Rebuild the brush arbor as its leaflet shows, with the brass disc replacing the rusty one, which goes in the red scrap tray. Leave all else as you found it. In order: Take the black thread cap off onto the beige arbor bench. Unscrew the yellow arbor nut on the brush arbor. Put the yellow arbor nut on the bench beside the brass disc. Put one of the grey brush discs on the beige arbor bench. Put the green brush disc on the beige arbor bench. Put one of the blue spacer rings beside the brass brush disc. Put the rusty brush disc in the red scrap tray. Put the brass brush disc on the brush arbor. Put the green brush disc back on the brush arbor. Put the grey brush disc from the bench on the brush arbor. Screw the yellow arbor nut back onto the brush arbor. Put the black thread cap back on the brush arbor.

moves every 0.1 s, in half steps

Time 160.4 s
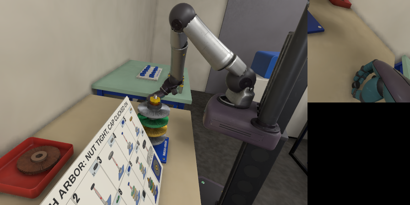C524 R509620470500600500401500487016t515531625i524561626m506562625r490540567l479539560e525496430

Rt500499500i500499500m500495500
Rt500502499i500498499m499500500
Rt501509497i499496498m500499498r500500499l500500499
Rt501516496i499493498m500497498r500500497l500500497
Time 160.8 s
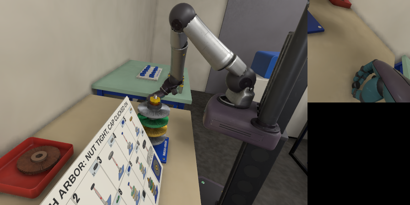C524 R509620470500600500401500487014t515532624i524560625m506560625r490540566l478539560e525495430

Rt501514496i499494498m500495498l501500497
Rt501512497i499493498r500500497
Rr500500497l501501498
Rm500494498l501500498
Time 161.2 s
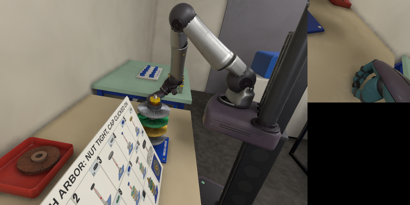C524 R509620470500600500401500487012t515533624i524560626m506560625r490540562l479540556e525496430

Rm500494497r500500497l500500498
Rt502512496r500500497l500500498
Rt502513496i498493497l500500498
Rr500501497l500501498
